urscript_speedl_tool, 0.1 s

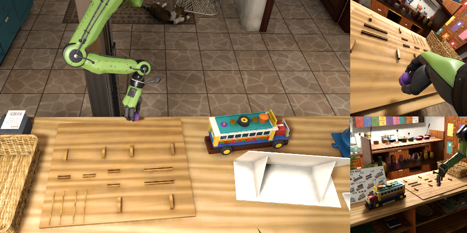R -139 1079 1053, 0 100 -2, -44 -2 -90, 33, tips 15 22 124, 24 70 126, 6 70 125, -10 42 56. Base. Camera 1172, 3 72 70, 100 -4 0

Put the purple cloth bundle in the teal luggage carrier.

speedl(in_tool([0.225, -0.039, -0.040, 0.02, -0.05, -0.29]), a=5)
rq_move(206)
set_thumb([0.013, 0.013, -0.011])
set_index([0.000, 0.000, 0.000])
set_middle([0.000, 0.000, 0.000])
set_ring([0.000, 0.014, -0.002])
set_base([0.000, 0.000, 0.00])
